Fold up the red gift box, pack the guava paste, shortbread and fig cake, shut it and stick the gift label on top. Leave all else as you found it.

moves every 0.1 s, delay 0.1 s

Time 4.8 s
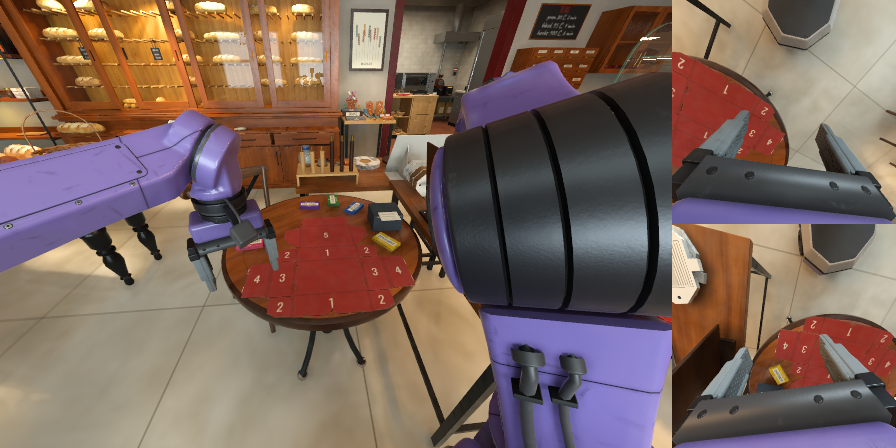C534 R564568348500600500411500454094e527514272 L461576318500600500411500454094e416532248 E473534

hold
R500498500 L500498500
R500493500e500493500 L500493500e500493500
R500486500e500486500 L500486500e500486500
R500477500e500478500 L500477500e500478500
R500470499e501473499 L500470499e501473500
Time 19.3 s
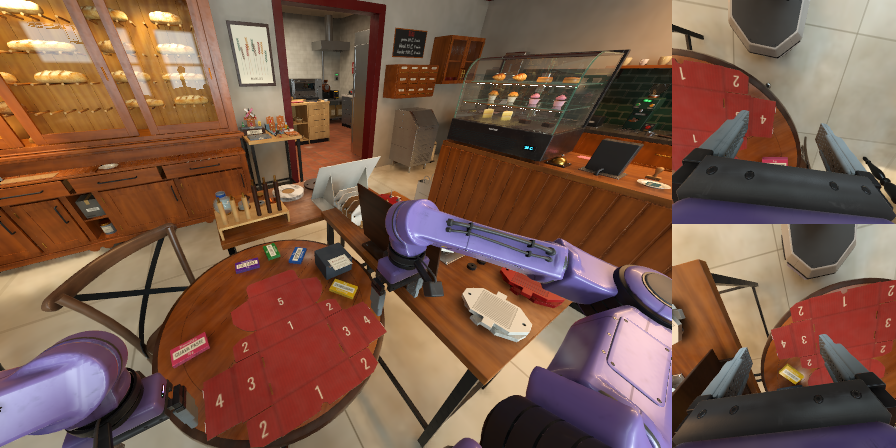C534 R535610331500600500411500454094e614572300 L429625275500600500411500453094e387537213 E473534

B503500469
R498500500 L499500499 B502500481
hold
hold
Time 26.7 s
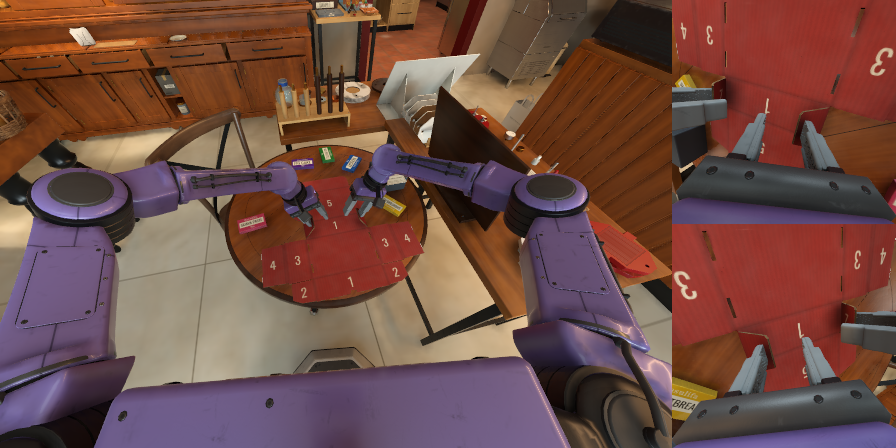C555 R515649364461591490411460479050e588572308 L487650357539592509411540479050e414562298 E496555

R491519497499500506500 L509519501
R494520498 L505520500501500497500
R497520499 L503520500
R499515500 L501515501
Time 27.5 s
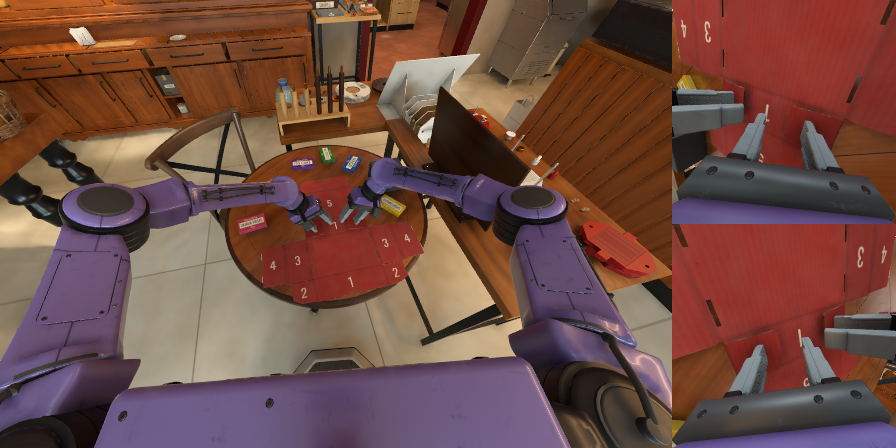C555 R512657363456589490413454479050e586578309 L490657358544589511413546479050e415569299 E496555

R512483503503500488500e499481501 L489483497497500512500e508479501
R517483504504500484500e497478502 L483484496496500516500e511476501
R522486505504500481500 L478486495496500519500e515475502
R526491506505500479500 L474490494495500521500e517475501
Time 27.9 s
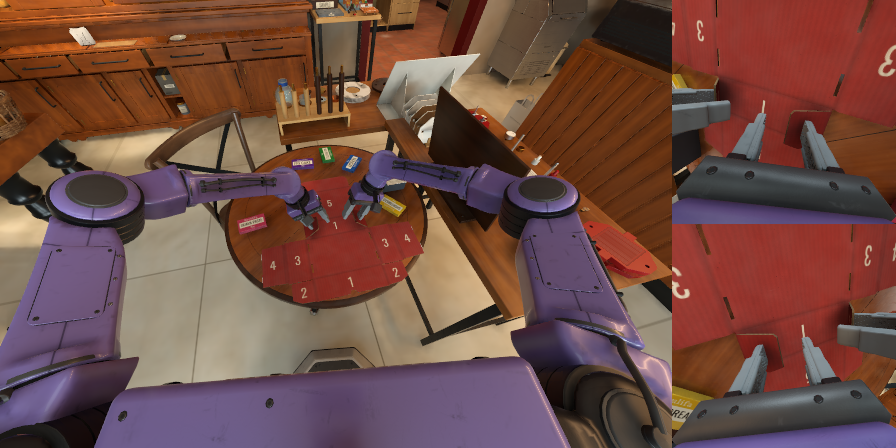C555 R515653364467594492409466478050e586574309 L487653357533594508409534478050e416564299 E496555

R527492506505500478500 L472492494495500522500e519477501
R523484506505500477500 L477484495495500523500e523477501
R517474504505500478500 L484474496495500522500
R510475503504500484500 L491475498496500516500
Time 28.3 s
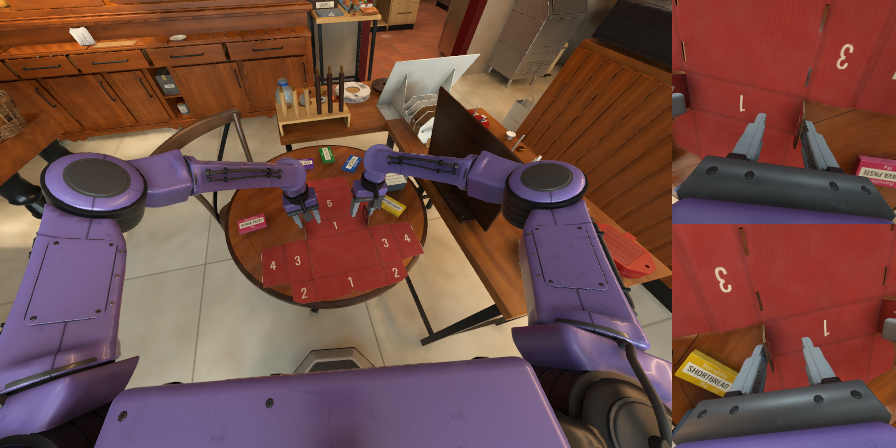C555 R523649366489599497403489477050e583567309 L479649355511599503403512477050e422556299 E496555

R504483501
hold
L499498500
L499500500500500501500
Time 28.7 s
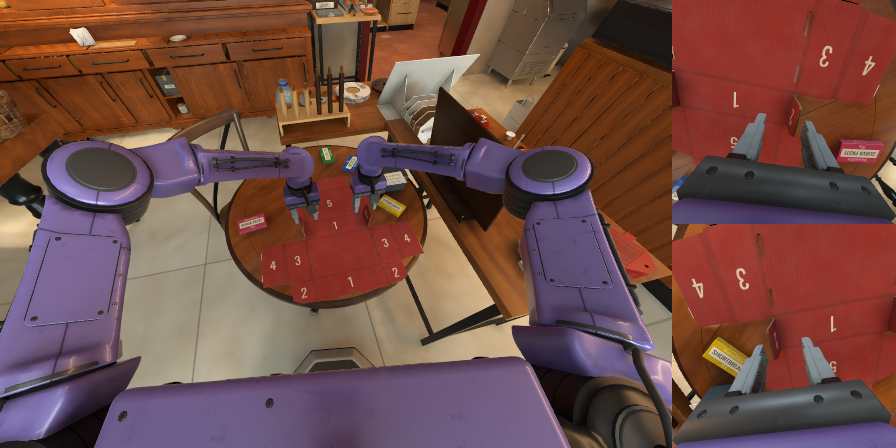C555 R525644366500600500403500476050e580561310 L477644355500600500403500476050e427552299 E496555

hold
hold
R491500482500488499500 L499500503500513500460
R482502465501475499500 L497500508500525500460
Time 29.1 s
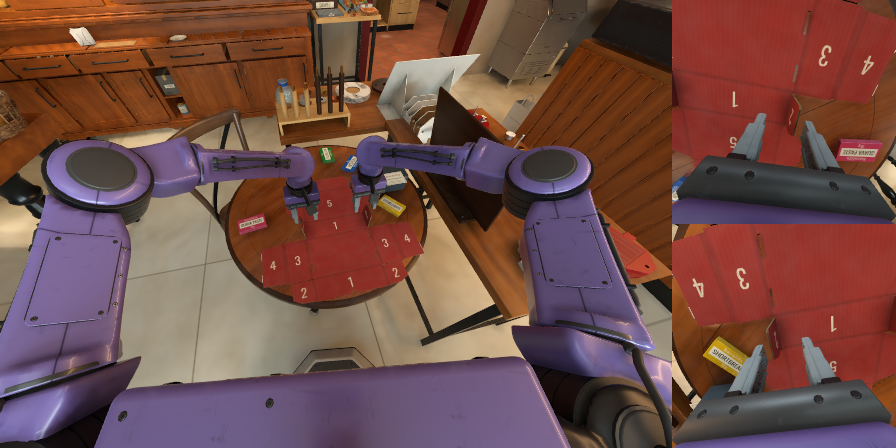C555 R525644366500600500403500476050e580561310 L477644355500600500403500477050e427552299 E496555

R475502450502465499500e510493496 L494500511500536500460
R472502443502460499500e508495497 L493499512500540500483
R470501442502459499500e505497498 L493499512500541500500
R471502441501458499500e502498499 L493499513500542500500
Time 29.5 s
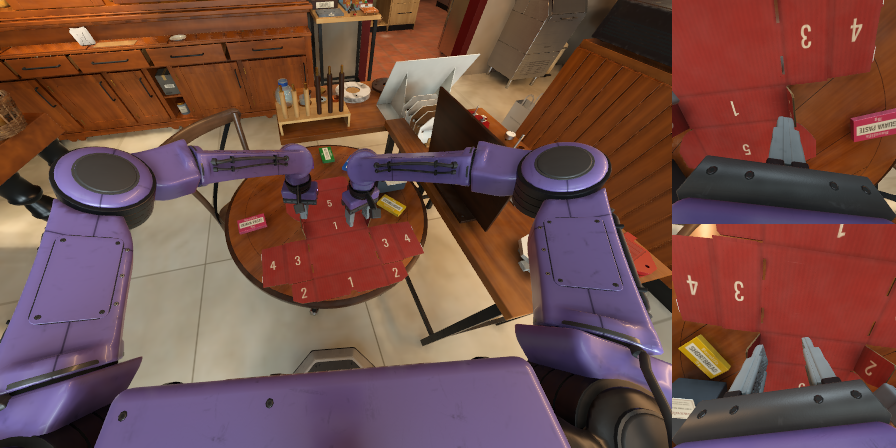C555 R517645352501600502417502444050e582559309 L476644358500600500401500512000e426555300 E496555

R470502441501458499500e499498500 L493500513500542500500
R470503441501458499500e493501502 L494500513500542500500
R470502441501459499500e489501503 L494499513500542500500
R470502441501459499500e485502504 L494499513500542500500
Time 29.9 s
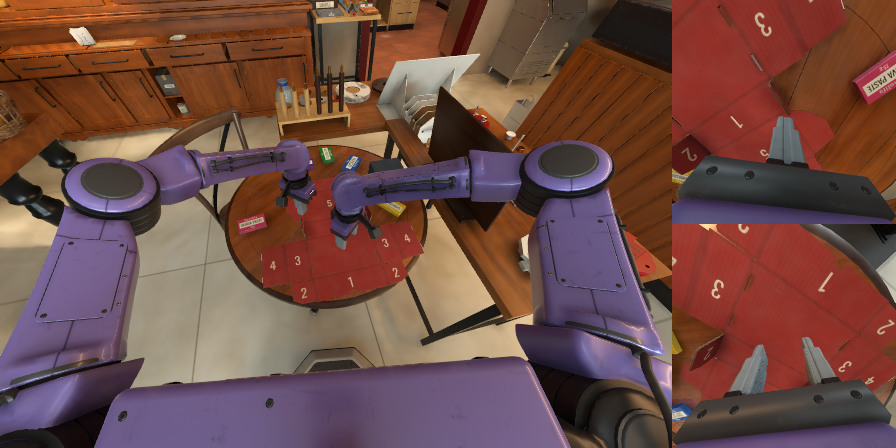C555 R507645332501600505454504411050e581558309 L473644363500600500419500559000e425561301 E496555

R470502442501459499500e484501504 L493499512500542500500
R470503442502458499500e479503505 L493500512500542500500
R471504443502460499500e475504505 L493501512500540499500
R474507446501463499500e474506505 L494505511500537499500
